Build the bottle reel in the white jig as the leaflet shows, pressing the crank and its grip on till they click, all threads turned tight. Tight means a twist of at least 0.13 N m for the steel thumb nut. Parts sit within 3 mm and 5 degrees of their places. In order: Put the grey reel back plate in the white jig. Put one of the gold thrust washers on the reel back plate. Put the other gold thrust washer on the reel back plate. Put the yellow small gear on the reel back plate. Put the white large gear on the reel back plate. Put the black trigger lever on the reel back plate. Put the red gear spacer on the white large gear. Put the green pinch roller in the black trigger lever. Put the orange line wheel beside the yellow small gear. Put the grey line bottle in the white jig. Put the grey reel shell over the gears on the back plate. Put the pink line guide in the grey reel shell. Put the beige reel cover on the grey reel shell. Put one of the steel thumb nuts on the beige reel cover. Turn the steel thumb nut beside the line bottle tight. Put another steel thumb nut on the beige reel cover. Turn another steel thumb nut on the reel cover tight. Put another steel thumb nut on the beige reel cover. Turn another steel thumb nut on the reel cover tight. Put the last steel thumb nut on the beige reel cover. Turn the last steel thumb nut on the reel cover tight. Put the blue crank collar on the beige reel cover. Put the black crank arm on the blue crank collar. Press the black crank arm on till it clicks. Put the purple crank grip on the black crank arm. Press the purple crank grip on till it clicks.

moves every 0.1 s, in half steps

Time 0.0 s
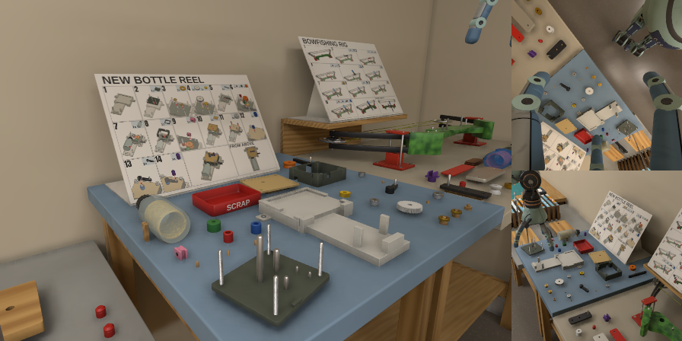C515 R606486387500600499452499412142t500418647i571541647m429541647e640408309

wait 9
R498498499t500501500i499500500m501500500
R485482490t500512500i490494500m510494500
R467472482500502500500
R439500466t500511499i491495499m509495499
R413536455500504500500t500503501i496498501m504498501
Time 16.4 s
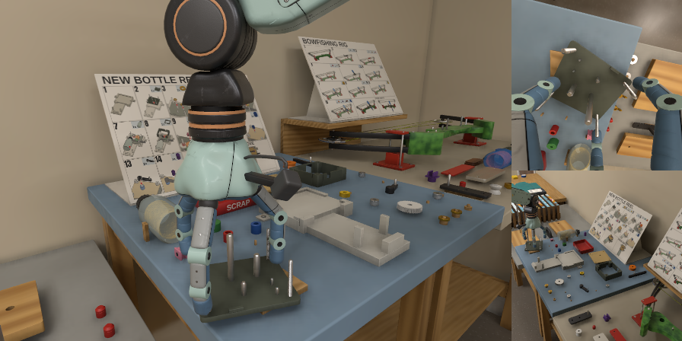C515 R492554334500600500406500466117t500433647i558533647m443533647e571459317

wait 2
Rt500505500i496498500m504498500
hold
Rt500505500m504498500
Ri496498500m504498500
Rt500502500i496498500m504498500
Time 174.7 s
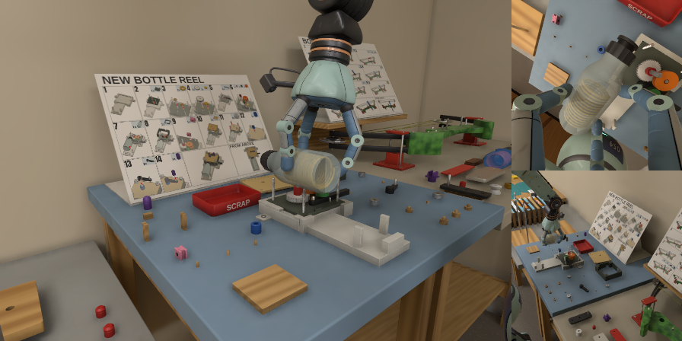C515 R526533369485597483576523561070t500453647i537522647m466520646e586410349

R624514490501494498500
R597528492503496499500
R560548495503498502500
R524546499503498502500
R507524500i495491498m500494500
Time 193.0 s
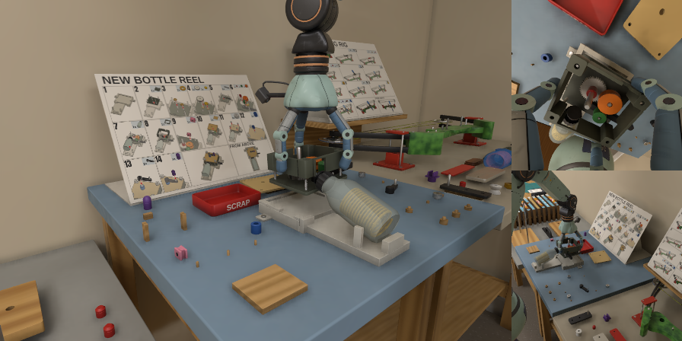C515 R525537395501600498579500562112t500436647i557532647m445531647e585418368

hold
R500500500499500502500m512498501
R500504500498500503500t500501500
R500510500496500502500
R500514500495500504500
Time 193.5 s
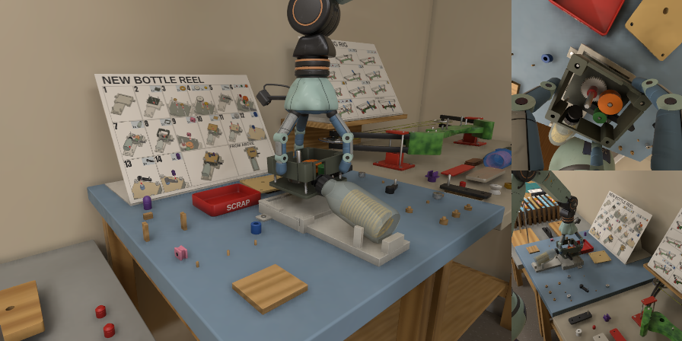C515 R525539395499600496579503562113t500436647i557532647m445532647e585418369

R500514500497500505500
R502512501497500505500
R500512500495498504500
R500514500495498504500
R500512500498500503500
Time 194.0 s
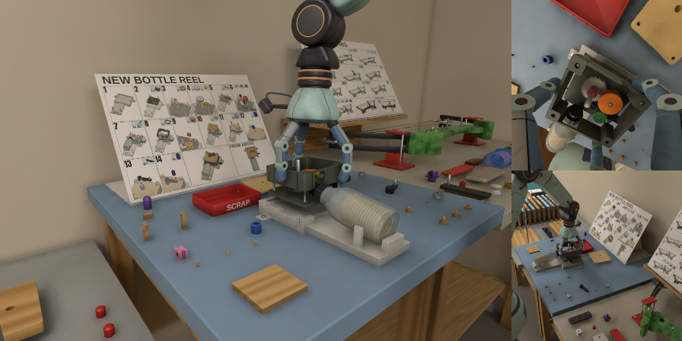C515 R525543395495600493578509562113t500435647i557532647m445532647e584419371

R501510498498500503500
R501510498
R500510500
R500508500i488497501
R500506500
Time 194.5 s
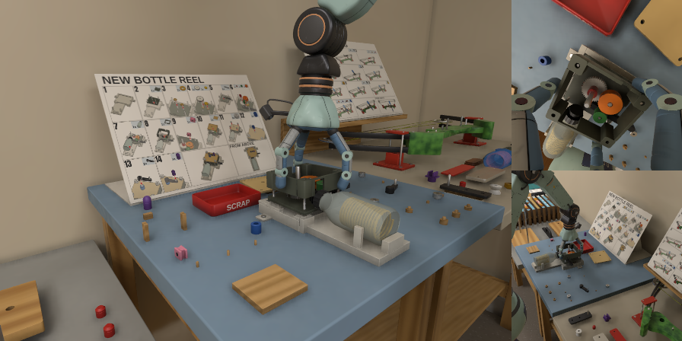C515 R525545395494599492578510562113t500435647i557532647m445532647e583420372

hold
hold
hold
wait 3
R499498497500502500500
R498500496
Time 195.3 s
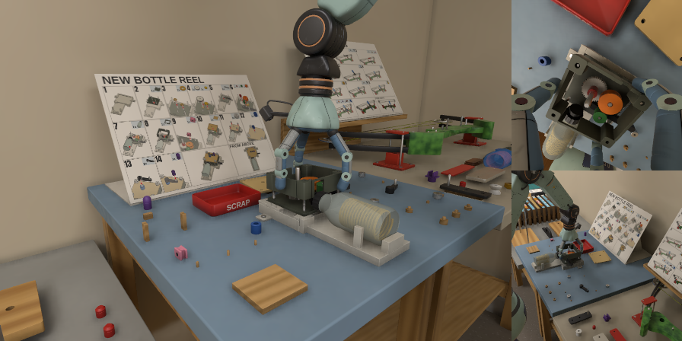C515 R525546394494599492578510561113t500435647i557533647m445532647e582421372

R497502498497500501500
R500504500496500502500
R502504501
R502502501498500503500
R502502501498500503500
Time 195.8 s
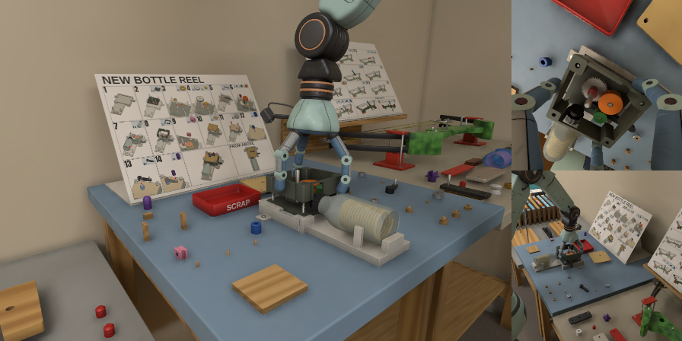C515 R524547395491599490578513561113t500435647i557533647m445532647e582421373

R502500501498500503500
R502502501
R502502501499500502500
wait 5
Rt500506501i482494501m519494500
Rt500510501i477492501m523492500
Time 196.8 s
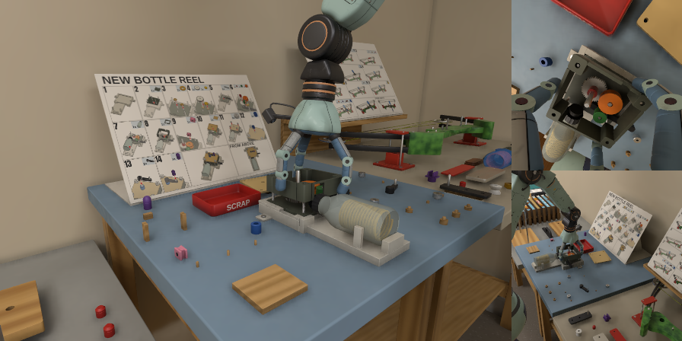C515 R525548395490599489578515561112t500436647i557533647m446532647e583421373

R500500500502500501500
R500502500504500500500m523492499
R501502498506500499500i477492500
R499502497506500499500
R499502497506500501500i478492500m522492499
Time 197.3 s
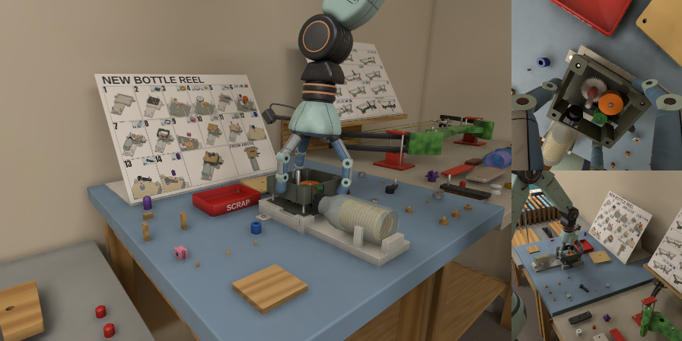C515 R525548394490599493578512561111t500437647i556533647m446532647e582421372

R498502499506500501500
R500500500
hold
hold
Ri477492500
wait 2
R500506500
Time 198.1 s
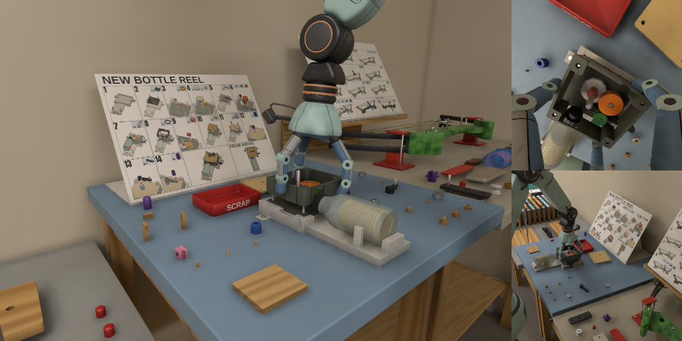C515 R525548395489599495578512562111t500437647i556533647m446532647e583420372

R500510500
R500512500
R500512500
R500512500
R500512500
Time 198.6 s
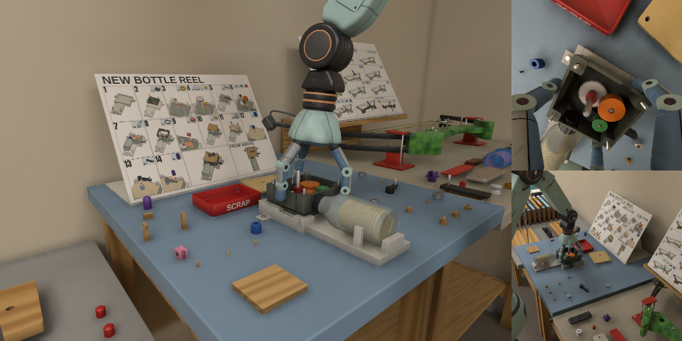C515 R525552394489599495578512561111t500437647i556533647m446532647e581422373

hold
hold
Rt500507500i477493500m522493499
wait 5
R500502500t500503501i488496501m511497501
Rt500499500i500500501m500500501
Rt500498500i502501500m498501500
Rt500496500i503502500m497502500
Rt500492500i506504500m493504500
R500500500i506504500
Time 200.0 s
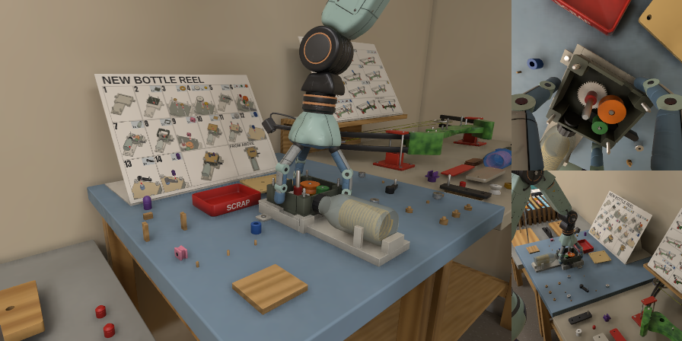C515 R525553394489599495578511562118t500434647i559534647m443534647e580422373

Ri502501500m496502500
hold
hold
hold
hold
R500474500t500506500i496497500m504497500
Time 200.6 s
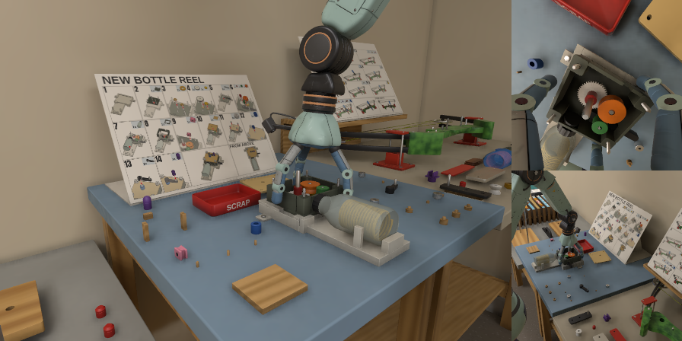C515 R525552394490599495578511561128t500428647i562536647m438536647e580422373

R500446500t500512500i491494500m510494500
R499432497502494501500i491494500
R494434494503482499500t500508500i491495500m509495500
R482450487506456499500i491495500m510495500
R473472479509430501500t500504500i491495500m510494500
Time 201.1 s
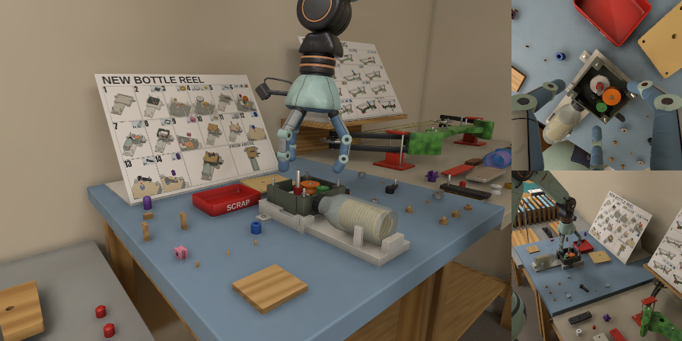C515 R522536392490599496561509579098t500441647i549528647m452528647e588417368

R468488475509416501500t500505500i490494500m510494500
R467496474509414501500t500507500i490494500m510494500
R467500474508414503500t500508500i490494500m510494500
R468500475508414503500t500508500i490494500m510494500
R468500475509414501500t500508500i489494500m511494500
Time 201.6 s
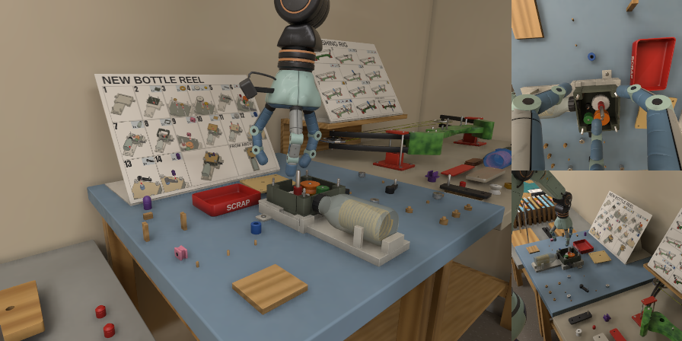C515 R513535386492600497483502599069t500452647i535520647m466520647e583418366

R468500475507416500500t500511500i489494500m511494500
R468500475506414501500t500512500i489494500m511494500
R468500475506414501500t500513500i489493500m511494500
R469500474506414501500t500513499i495497499m505497499
R469500474506416501500t500513499i495497499m505497499
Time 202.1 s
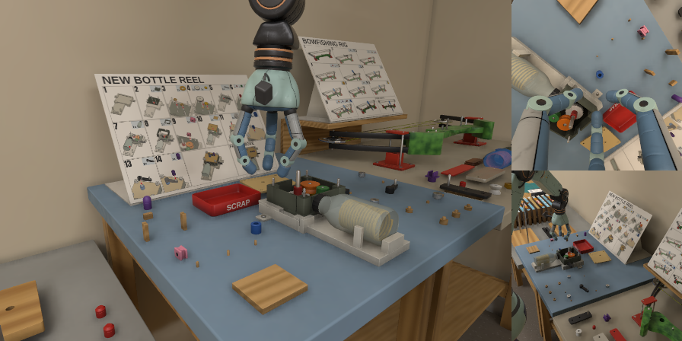C515 R505535379494600497416497555036t500470647i521512647m480512647e577421364

R468500475506414501500t500505498i493496497m507496497
R468502475507414500500t500516493i477487488m523487488
R468500475507414500500t500504501i499500501m500500501
R469500474506414501500t500500502i505503503
R468500475504412500500t500496503i509505505m491505505
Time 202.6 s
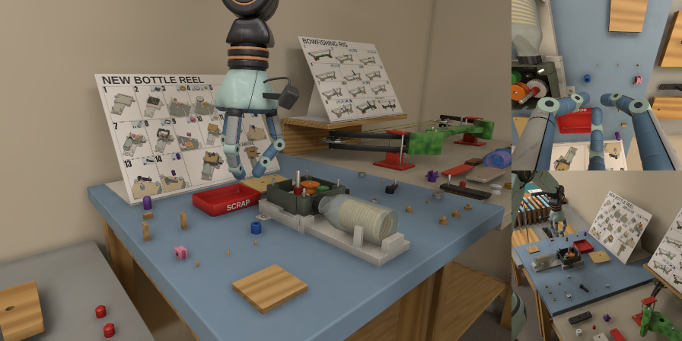C515 R496535372495600498403495475021t500479646i515509646m485509646e571424362

R468500475504414500500t500499501i505503502m495503502
R468500475504414500500
R468500475504414500500
R468500475504414500500
R468500475504414500500m499500500
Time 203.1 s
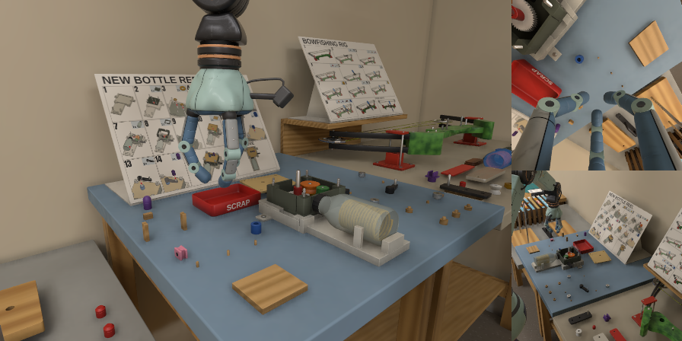C515 R487535365497600499452497412025t500479647i518510647m483510647e565429359

R469500474504414498500
R469500474504412498500
R468502475503414499500
R468506475503414499500
R468512475503412499500
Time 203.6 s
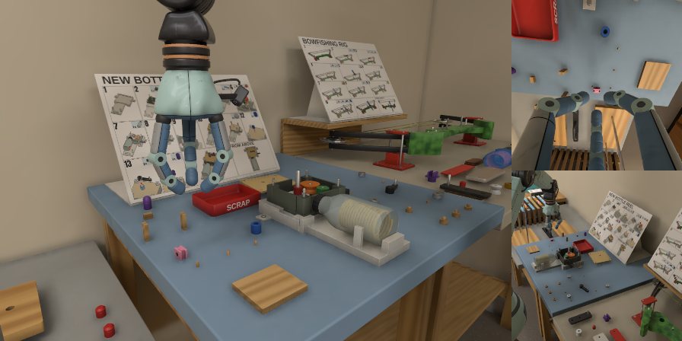C515 R478536358499600500533500406026t500479647i518510647m482510647e557434356

R470524476501416498500
R477540481500438500500
R484548488500460500500
R493532496500480500500
R498512499
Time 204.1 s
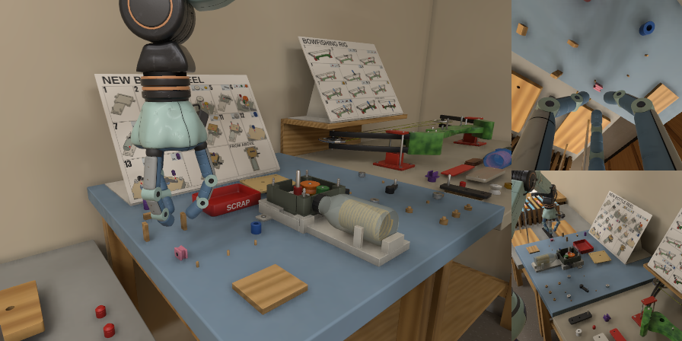C515 R474545355501600500570499428026t500479647i518510647m482510647e551442354

hold
hold
hold
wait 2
R500520500500504500500
R502540501500508500500
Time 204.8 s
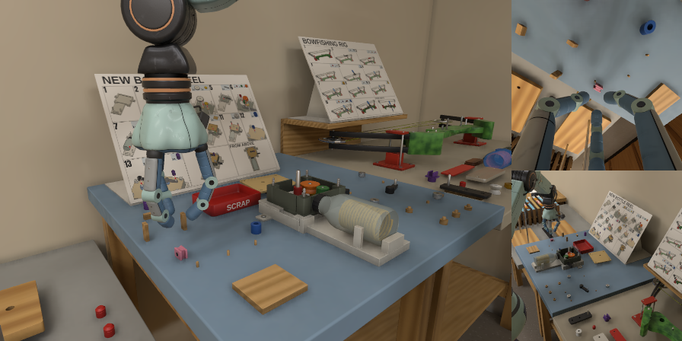C515 R474546354500600500569500428026t500479647i518510647m482510647e550442354

R502548501500508500500
R500546500
R500540500
R500528500
R500516500
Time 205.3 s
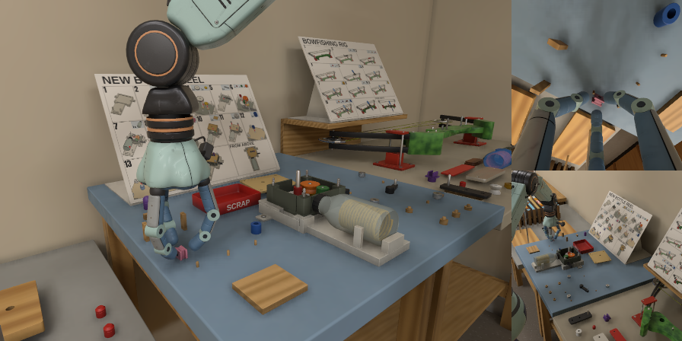C515 R474558355500600500566500425026t500479647i518510647m482510647e546447354

hold
hold
hold
Rt500505500i496498500m504498500
hold
Rt500505500i496497500m504498500
